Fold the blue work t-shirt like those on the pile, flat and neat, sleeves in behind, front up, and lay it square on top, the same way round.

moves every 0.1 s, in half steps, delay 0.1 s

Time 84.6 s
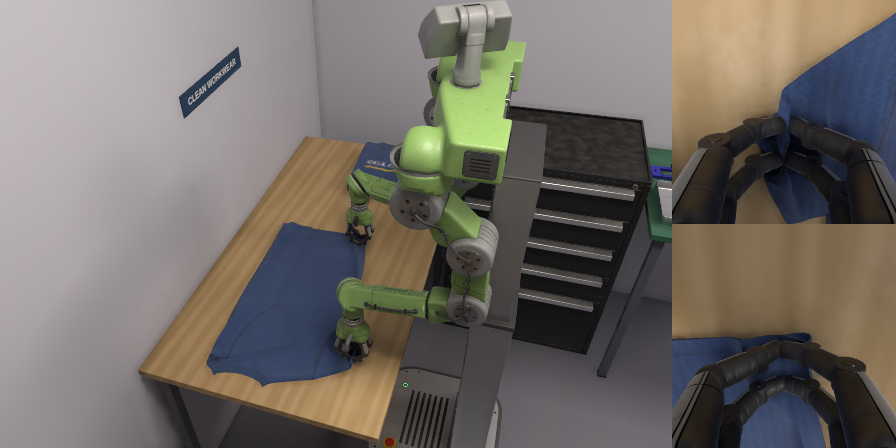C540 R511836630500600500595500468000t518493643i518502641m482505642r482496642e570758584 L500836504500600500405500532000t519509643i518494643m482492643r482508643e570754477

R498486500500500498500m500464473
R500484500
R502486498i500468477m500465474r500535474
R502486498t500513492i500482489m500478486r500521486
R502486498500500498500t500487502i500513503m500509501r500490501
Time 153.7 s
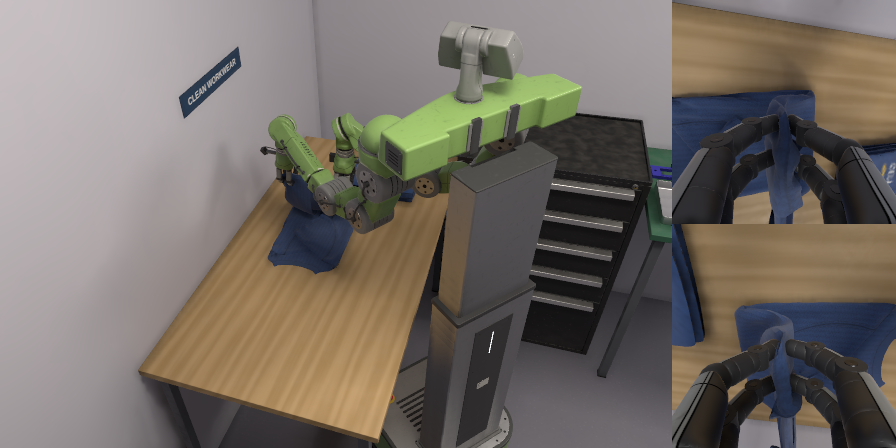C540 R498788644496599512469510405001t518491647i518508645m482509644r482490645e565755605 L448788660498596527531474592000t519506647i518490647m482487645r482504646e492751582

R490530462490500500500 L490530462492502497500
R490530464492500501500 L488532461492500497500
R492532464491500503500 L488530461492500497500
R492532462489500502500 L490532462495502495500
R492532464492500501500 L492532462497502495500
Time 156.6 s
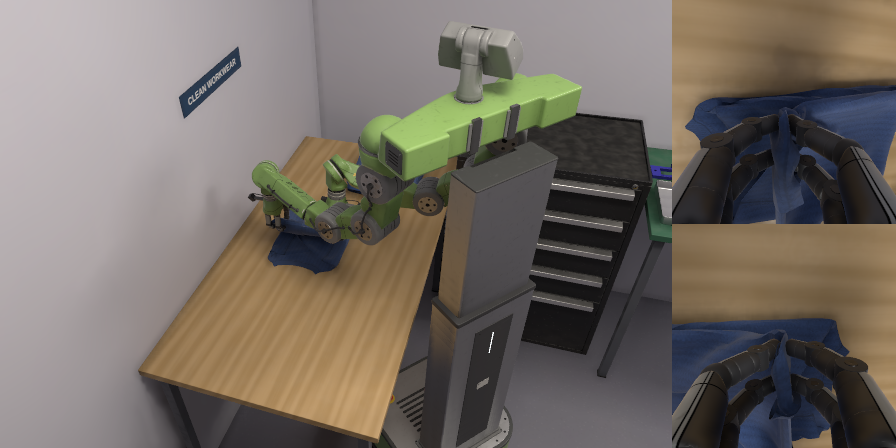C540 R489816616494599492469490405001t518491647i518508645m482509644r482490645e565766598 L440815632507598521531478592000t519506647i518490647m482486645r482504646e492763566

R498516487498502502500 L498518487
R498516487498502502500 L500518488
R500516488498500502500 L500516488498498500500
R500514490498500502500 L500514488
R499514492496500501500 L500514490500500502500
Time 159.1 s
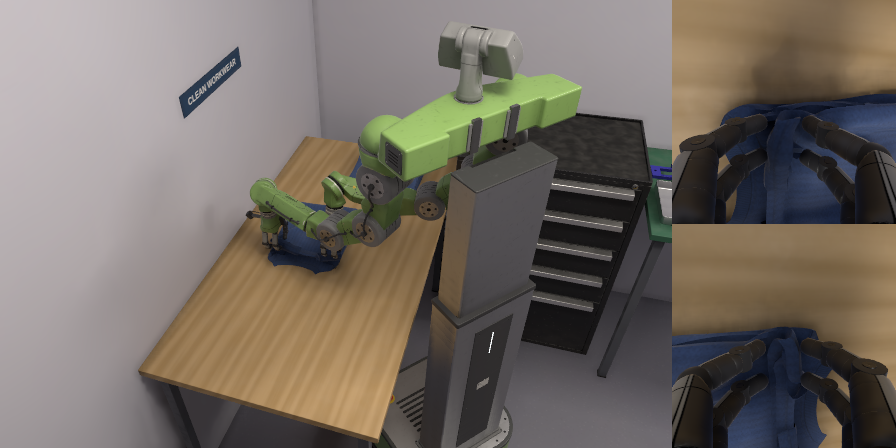C540 R486826607491598485468483407032t518476646i518524647m482524647r482476647e566768596 L437826623506598517531482593032t519524646i518476647m482476647r482524646e493766562

hold
R502500500 L504500499498500500500
R504502501498500500500 L504502501496500501500
R504504501 L502504500496500501500
R502506500 L502504500496500501500
R502508498500500502500 L504504501493502503500
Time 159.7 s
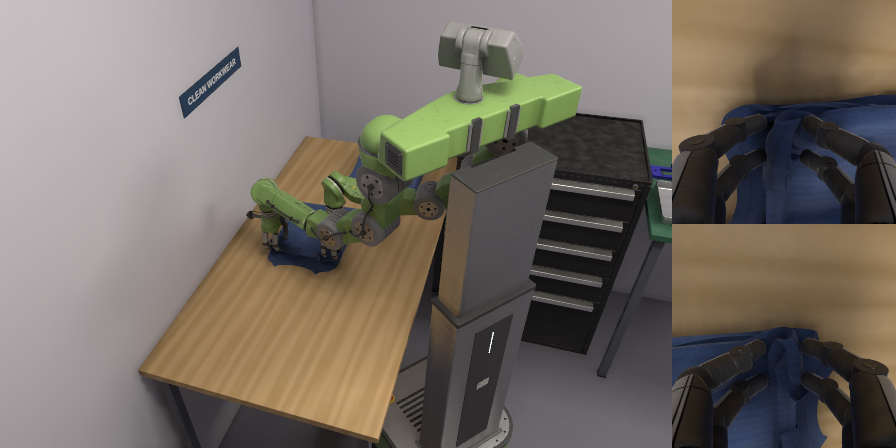C540 R486828607491598484468482407032t518476646i518524647m482524647r482476647e566768596 L437828623505599513531486594032t519524646i518476647m482476647r482524646e492766564

R504508499498500502500 L504506501491502505500
R504506499 L502506498493500503500
R501502496498500502500 L501502496496500501500
R500502490 L500502490496500501500
R499502484 L497500483
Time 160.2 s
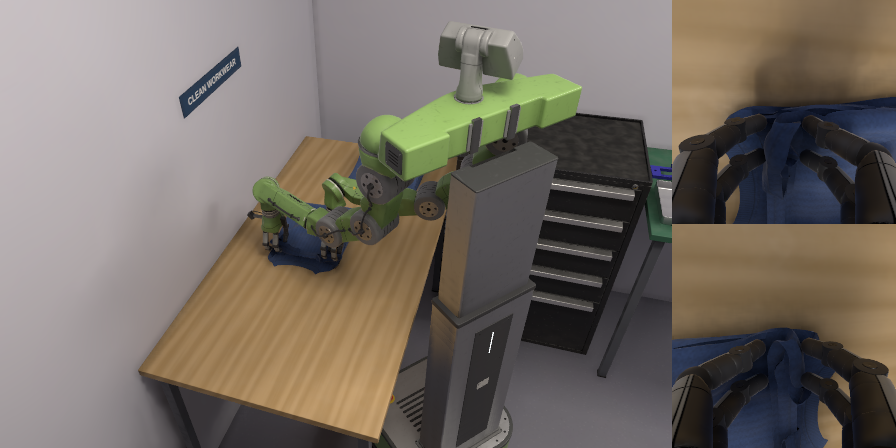C540 R486829606490598482469480407032t518476646i518524647m482524647r482476647e566769596 L437829622503600508532492594032t519524646i518476647m482476647r482524646e492765565

R496500475 L496500475
R493500470498500500500 L495500473500500502500
R493500470 L493500470498500502500
R495500473498500502500 L493498472
R494498477 L494498475
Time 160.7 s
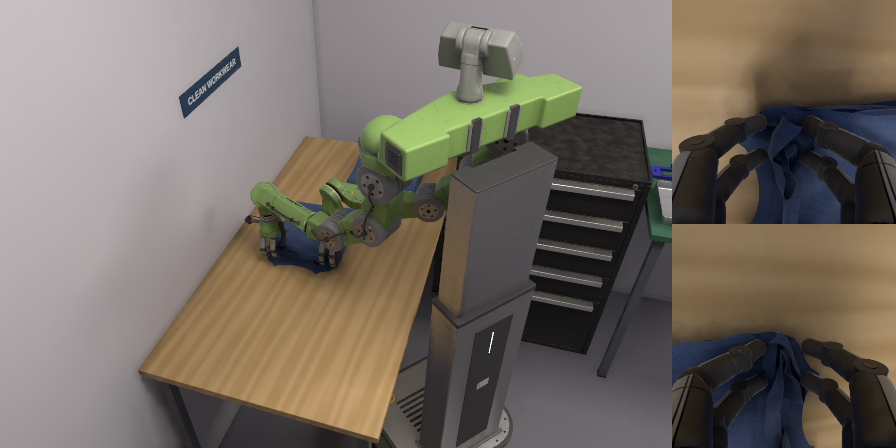C540 R483830599491598481469479407032t518476646i518524647m482524647r482476647e565769594 L434830615502600507532493594032t519524646i518476647m482476647r482524646e493767562

R494498479 L496500477
R494498477 L494498477
R496498477 L494498477
R496500477 L496498477502500500500
R496500477498500502500 L496498477
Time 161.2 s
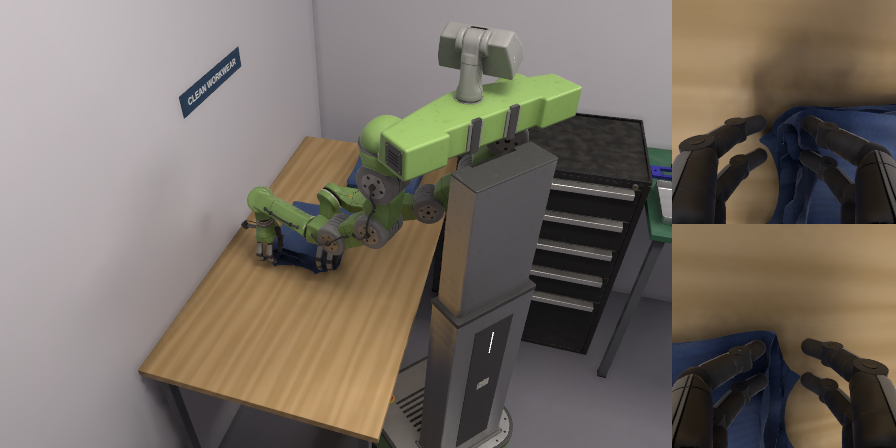C540 R481830593490598481469479407032t518476646i518524647m482524647r482476647e564768591 L433830609503600507532492594032t519524646i518476647m482476647r482524646e493768558

R496498477 L496498477
R496498479 L496500479
R497500481 L497500483
R498500486 L496498485
R500498490 L498496487
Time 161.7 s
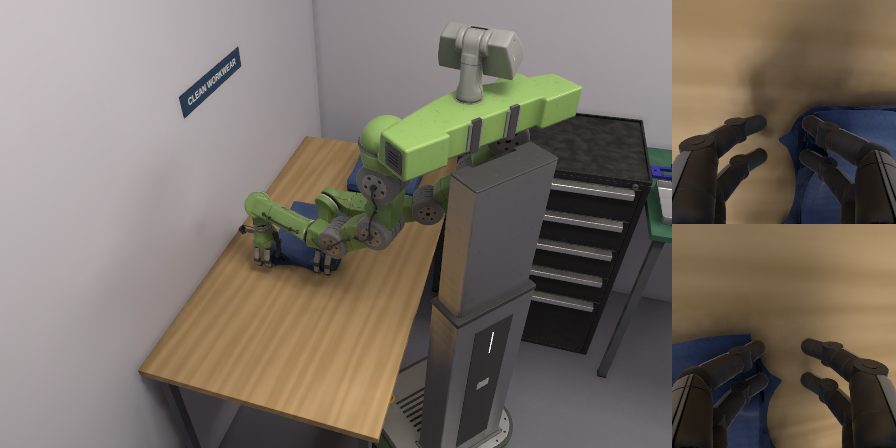C540 R480830588490597480469478408032t518476646i518524647m482524647r482476647e563768590 L431830604503600507532492594032t519524646i518476647m482476647r482524646e494768556

R499496492 L499496492502500498500
hold
L502498498500500500500
hold
hold
hold
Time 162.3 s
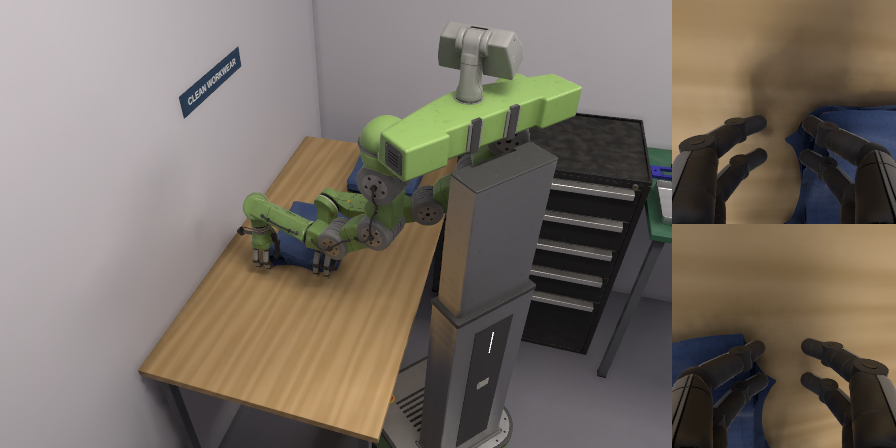C540 R479830587490597480469477408032t518476646i518524647m482524647r482476647e563768589 L430830603503600508532491594032t519524646i518476647m482476647r482524646e493768555

R502490500t500498500i500502500m500502500r500498500 L502490498t500503500i500497500m500497500r500503500
R504480501t500492500i500508500m500508500r500492500 L502480498502500500500t500508500i500492500m500492500r500508500
R504470503t500490500i500511500m500511500r500490500 L504470503506500499500t500510500i500489500m500490500r500511500
R505464505502498500500 L505464507507500497500t500508500
R508462514504498499500t500496500r500495500 L506462513504500499500i500495500m500495500r500505500
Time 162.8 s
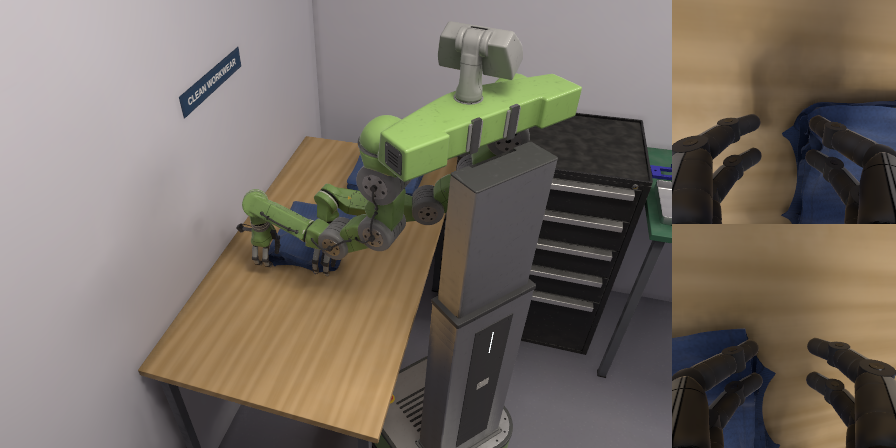C540 R479824588489597480469478407050t518467647i518533647m482533647r482467647e563767590 L431824604504599511532488594051t519533646i518467647m482467647r482533646e494767555

R511466520505500497500 L509462520
R513466533 L515466533
R515470543503500496500 L517470544498500502500
R518476550505500497500 L518474550
R519482552505500497500 L519480552496500501500
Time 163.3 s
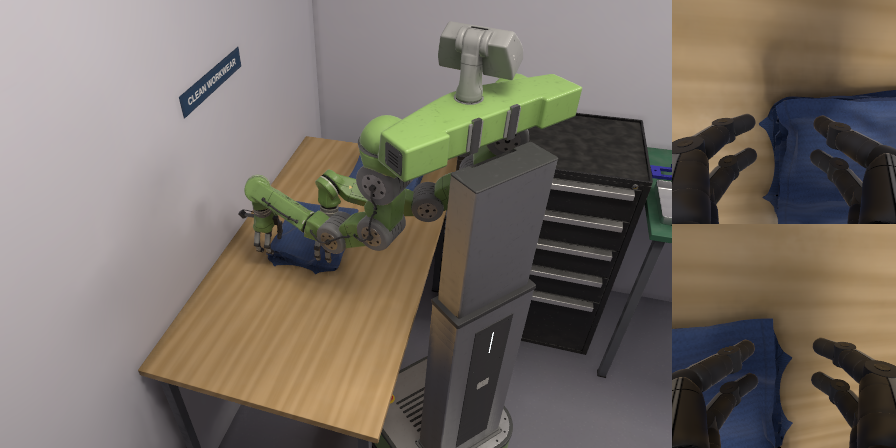C540 R483816598491598484469482407053t518465647i518535647m482535647r482465647e563766593 L434816613503599511532489594054t519535646i518465647m482465647r482535646e493764560

R520490548503498496500 L522488550
R518494548503498496500 L520494548496500501500
R518498546505500497500 L518498548496500501500
R518498546505500497500 L518496548496500501500
R518500548505500497500 L518496548495500503500
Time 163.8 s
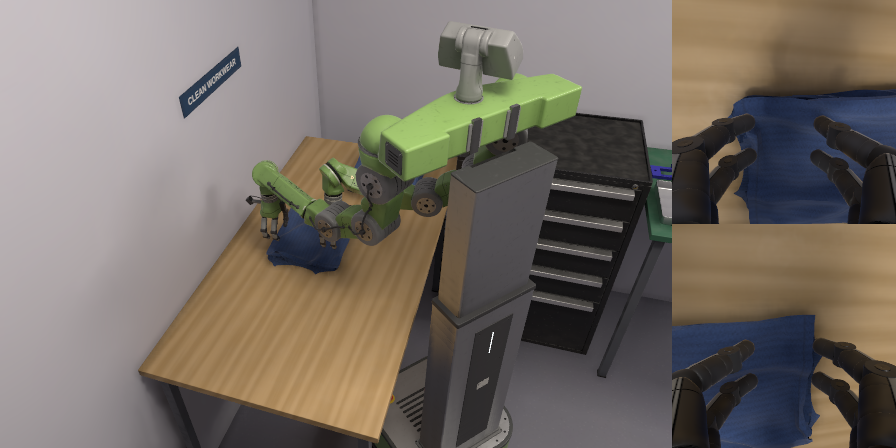C540 R487815611494599487469486406054t518465647i518535647m482535647r482465647e564765597 L438815627502600506532493595054t519535646i518465647m482465647r482535647e491761569

R518498548 L518498548495500503500
R517498544502500498500 L519498544496500501500
R516500537502500498500 L516498537496500501500
R511500528504500499500 L511496528
R509498520 L509496520500500502500
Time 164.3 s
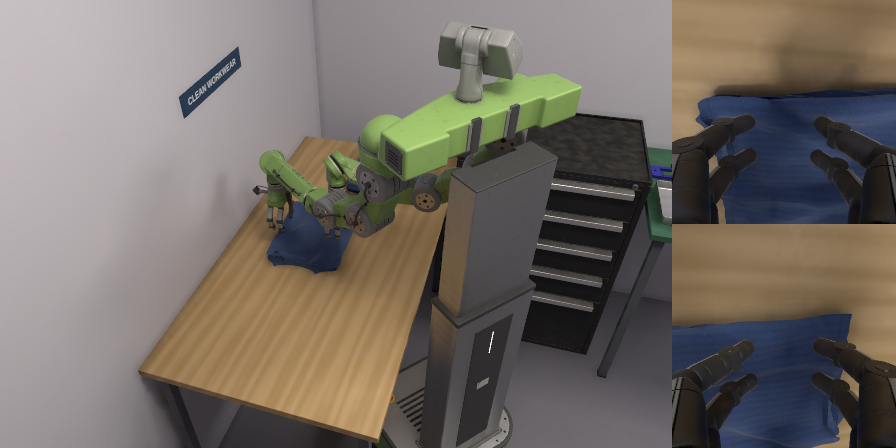C540 R491815623496599489469488406054t518465647i518535647m482535647r482465647e565764601 L442815638501600502532498595054t519535646i518465647m482465647r482535647e490757577

L507498507
R504498501
hold
hold
L502498500 B501499500
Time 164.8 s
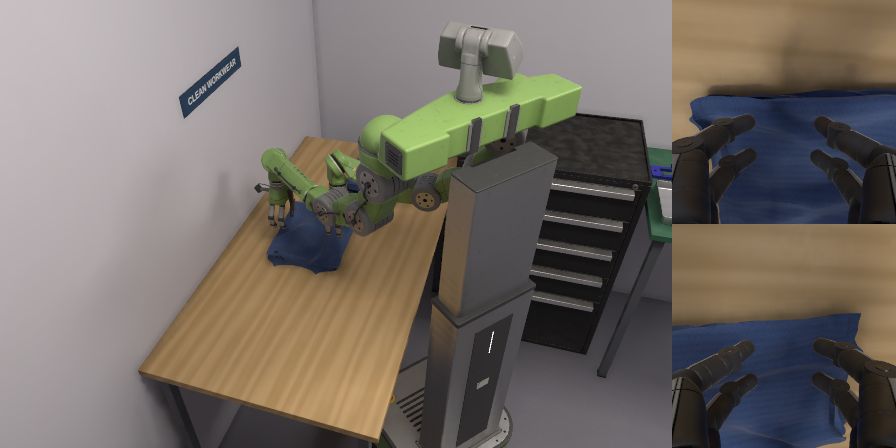C540 R491815624496599490469489406054t518465647i518535647m482535647r482465647e565764602 L442815640500600502532498595054t519535646i518465647m482465647r482535647e491756578

B505494500
B514485500
B524474500
B532465500
B536459501
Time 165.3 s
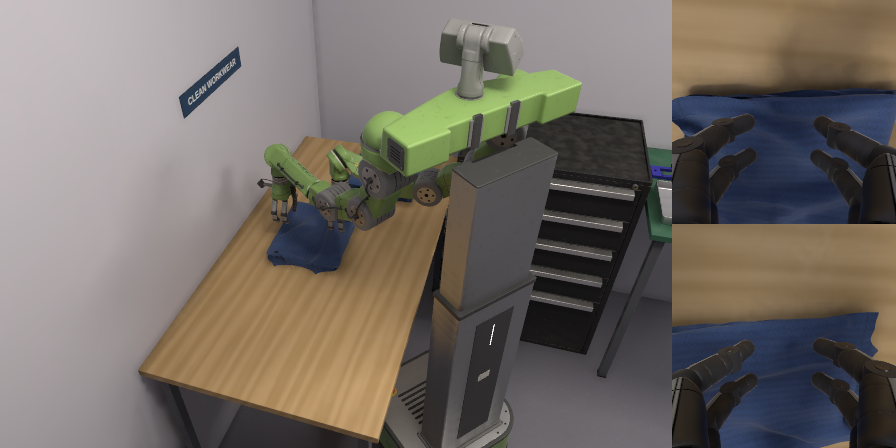C540 R495815636496599490469490406054t518465647i518535647m482535647r482465647e569764615 L447815652501600502532498595054t519535646i518465647m482465647r482535647e495756592

B539456501
B539457500
B535462500
B528468501
B520477501
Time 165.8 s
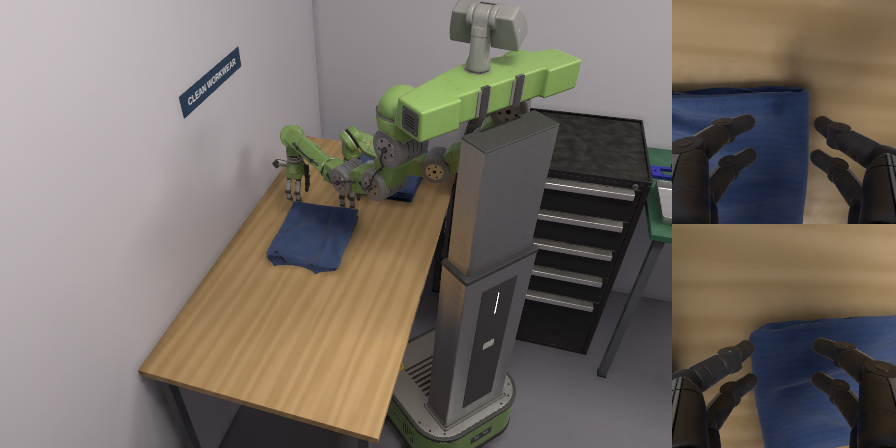C540 R505815665496599489469489406054t518465647i518535647m482535647r482465647e579764642 L456815681500600501531499595054t519535646i518465647m482465647r482535647e504756619

B510488500
hold
hold
hold
hold
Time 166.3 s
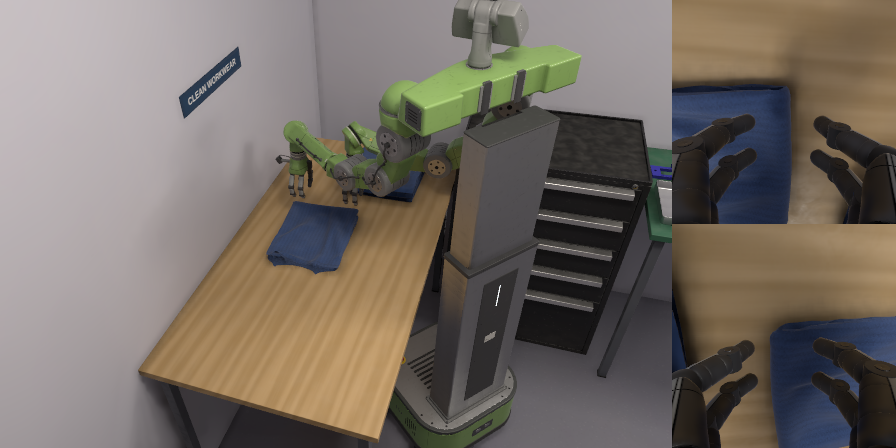C540 R506815667496599490469489406054t518465647i518535647m482535647r482465647e580764646 L457815683500600502531498595054t519535646i518465647m482465647r482535647e506756622

hold
hold
hold
hold
hold
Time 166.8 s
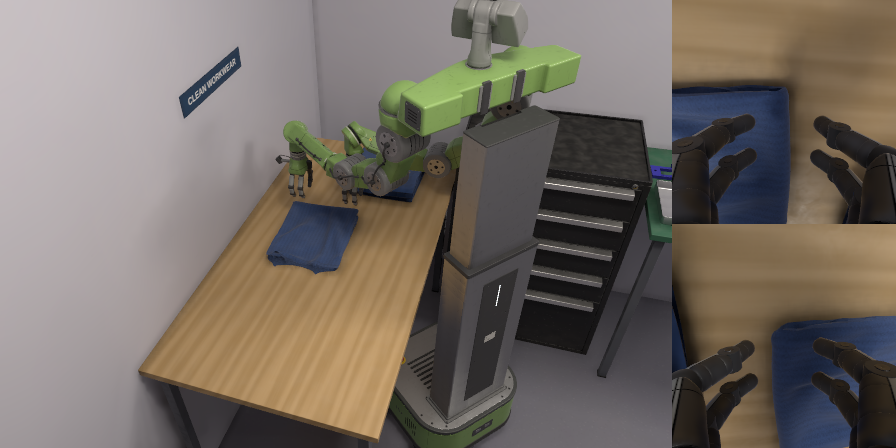C540 R507815668496599490469489406054t518465647i518535647m482535647r482465647e580764646 L458815684500600501532498595054t519535646i518465647m482465647r482535647e506756622

hold
R500502500 L502502498
R500508500498500502500 L502508500496500501500
R498514500496500501500 L500512500493500503500
R496518499496500501500 L500516498493500503500
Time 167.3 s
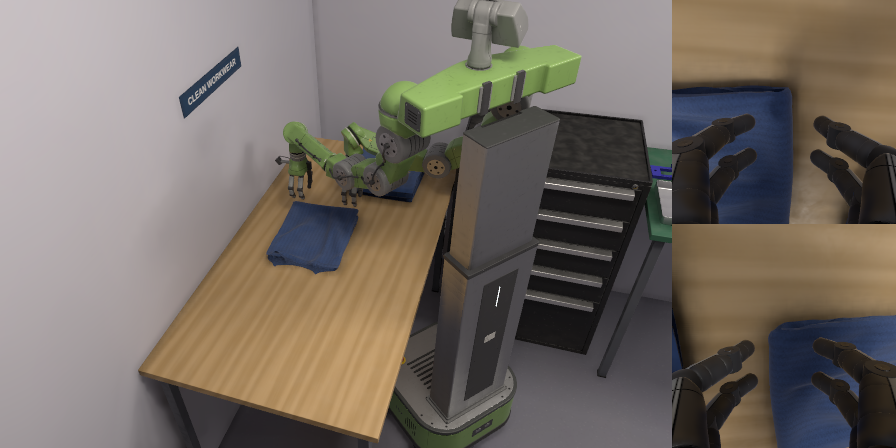C540 R506817668496599488469487406054t518465647i518535647m482535647r482465647e580764646 L457817684500600499532501595054t519535646i518465647m482465647r482535647e505756623

R494518497496500501500 L501520496491500503500
R495520495496502501500 L499522494491500503500
R496520497495502503500 L501520496491500503500
R500524498 L502520498491500505500
R502522500496500501500 L502520498493502505500
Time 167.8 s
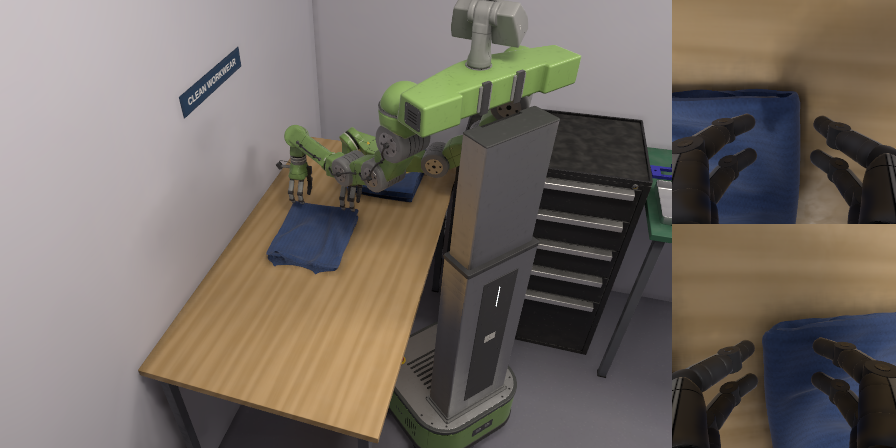C540 R504823667495599484468484407054t518465647i518535647m482535647r482465647e579765647 L456823683497600491531510594054t519535646i518465647m482465647r482535647e505755627

R502522500496500501500 L502522498493500503500
R502522498495500503500 L502522498493500503500
R502522498 L502520498493500503500
R502520498498500502500 L504520499495500503500
R502520498496500501500 L502518500495500503500
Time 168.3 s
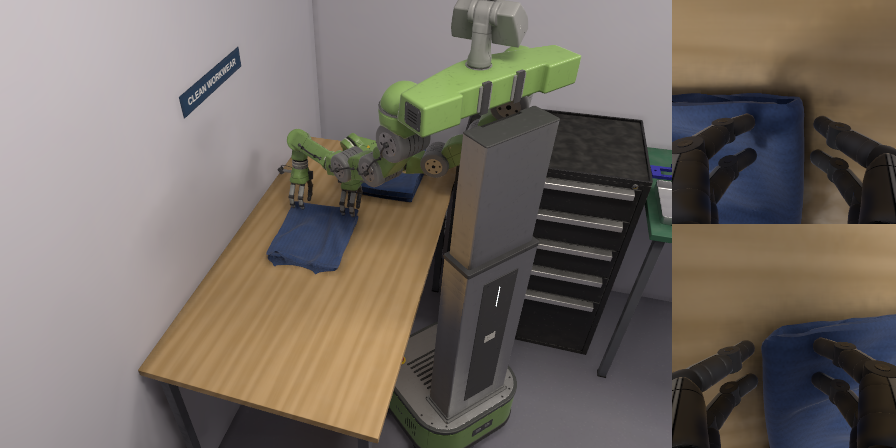C540 R504830667494598480469480407054t518465647i518535647m482535647r482465647e578765648 L456830683495599484531516594054t519535646i518465647m482465647r482535647e504753630

R504516499 L502514498496500501500
R504510499 L504508499498500502500
R502504500500500502500 L504504499
hold
hold
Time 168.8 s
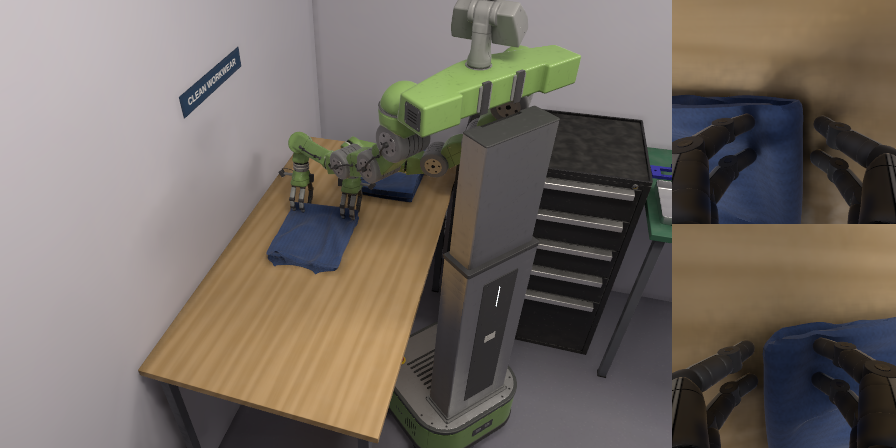C540 R504832667493597479469478408054t518465647i518535647m482535647r482465647e578765649 L456832683494598482531519593054t519535646i518465647m482465647r482535647e503752632

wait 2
R502500498 L503500496
R502502498 L503504496
L503504496
R504502499 L502502498
L502502498
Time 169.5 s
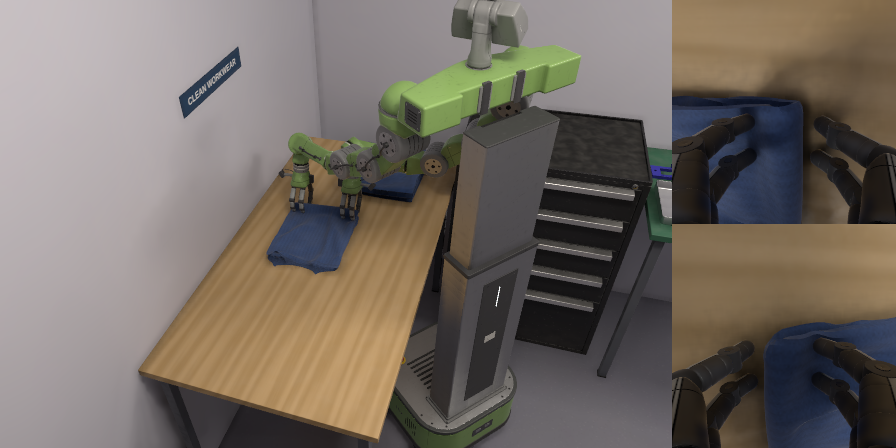C540 R504833667493597479469478408054t518465647i518535647m482535647r482465647e579765649 L456833682494598482531519593054t519535646i518465647m482465647r482535647e503752632

R502502498
L503502496
R502502498
hold
R502502498
L503504496
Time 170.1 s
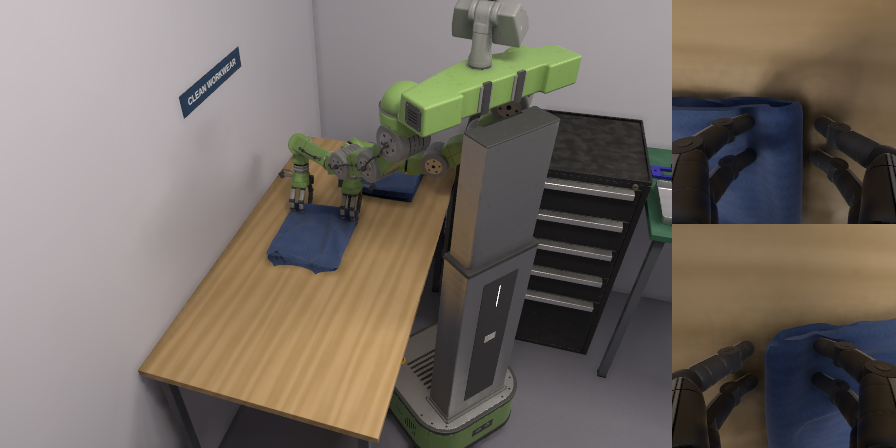C540 R504833667493598479469478408054t518465647i518535647m482535647r482465647e578765649 L456834682494598483531518593053t519534646i518465647m482465647r482534646e503752632

R502504498 Lr500501501
Lt500501501
Rr500499500 Lr500502501
Rt500499500
hold
Ri500500499
hold
Lr500503501
Lt500502500
Rt500502500i500497500m500496499r500503500 Lt500498500i500503500m500503500r500498500
R503504496t500509499i500487499m500486498r500513498 L503504494t500493499i500509499m500510499r500491499
R501504494t500517496i500476495m500475494r500524494 Lt500487497i500519496m500519496r500481496
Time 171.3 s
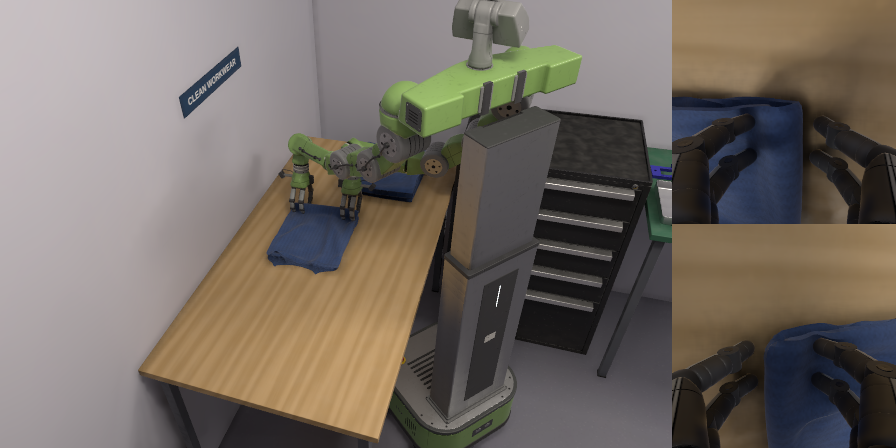C540 R504834667493598479469478408049t518467646i518532646m482531646r482468646e578765649 L456834682494598483531518593050t518533647i518467647m482468647r482533646e503752632

Rt500524493i500468489m500468489r500532489 L501502492t500479494i500529491m500529491r500470491
R501500496t500497502i500505502m500506502r500494502 L501500492t500501501i500498501m500497501r500503501
R501500494t500489504i500517505m500518505r500483505 L501500494t500508503i500489504m500488504r500513504
R503500494t500486505i500522507m500521506r500480507 L503500494t500511504i500483505m500482505r500518505
R503500496t500495502i500514503m500514503r500492502 L503500494t500505502i500489503m500488503r500507502
